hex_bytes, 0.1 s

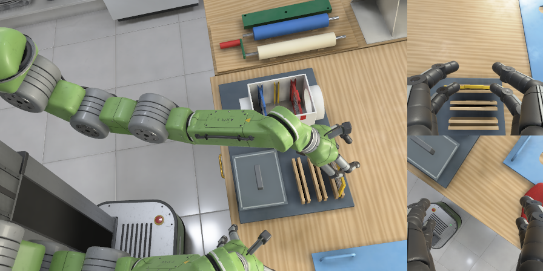R -33 906 158, 20 94 28, 68 7 -73, 126, tips 18 -74 147, 18 74 147, -18 74 147, -18 -74 147. L 206 905 395, 64 77 7, 10 0 -99, 48, tips 18 32 147, 18 -32 147, -18 -32 147, -18 32 147. Base. Camera 1064, -14 88 46, 99 16 0

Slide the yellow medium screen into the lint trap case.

8008008008008008000008008008008008008008008008008008008007D27FD8398018057EEAB58007E87FA80081E7FA80081F7FA8007E27FA800800800
